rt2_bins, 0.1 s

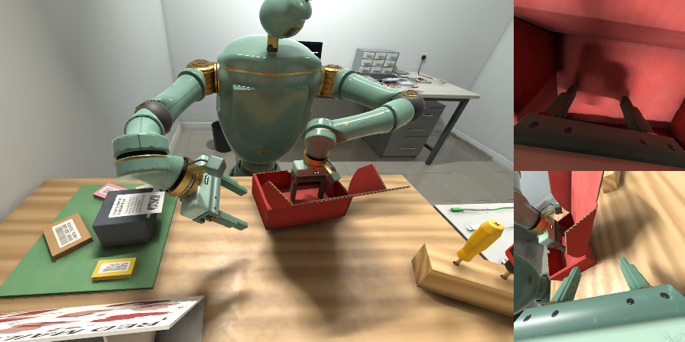R 661 -141 155, -12 73 -68, 97 -7 -25, 70. L 488 80 15, 2 0 -100, 3 -100 0, 80. Base. Camera 1002 -167 498, -80 13 -59, 12 99 5

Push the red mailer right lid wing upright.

0 128 137 128 128 128 130 93 128 128 128 128 128 128 69 128 128 128
